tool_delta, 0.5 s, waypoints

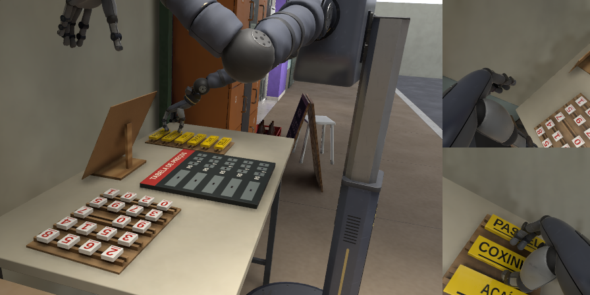R -185 441 1533, -6 98 -21, -96 0 29, 43, tips 15 18 125, 24 76 126, 6 76 126, -10 40 66, -21 39 60. L -264 53 817, 0 100 0, 90 0 -44, 96, tips 15 12 123, 21 -106 124, 4 -106 125, -13 -107 122, -28 -104 102. Base. Camera 1344, 2 32 95, 100 -6 0

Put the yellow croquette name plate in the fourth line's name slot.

R496501521500500499499t500500500i500500500m500499500l500500500 L500500500 B500500500
